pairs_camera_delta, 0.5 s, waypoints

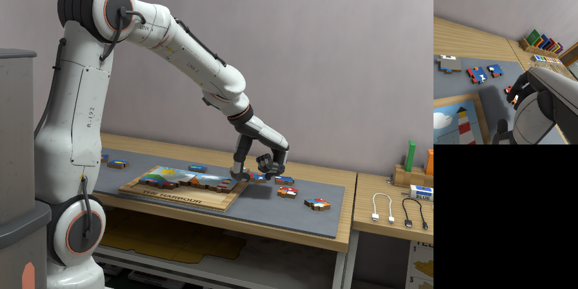R 107 98 1271, -7 96 25, 90 -5 44, 28, tips 24 33 155, 24 101 157, 9 62 105, -14 57 94, -31 56 84. Base. Camera 434, 8 -97 -24

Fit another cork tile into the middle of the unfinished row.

position x=+69 y=+13 z=+5 rotation rx=-3.9 ry=+38.6 rz=+8.9 grip=+1 thumb thumb_x=+0 thumb_y=+0 thumb_z=+0 index index_x=+0 index_y=+0 index_z=+0 middle middle_x=+0 middle_y=+0 middle_z=+0 ring ring_x=+0 ring_y=+0 ring_z=+0 little little_x=+0 little_y=+0 little_z=+0 | base forward=+0 left=+0 turn_left=+0.0
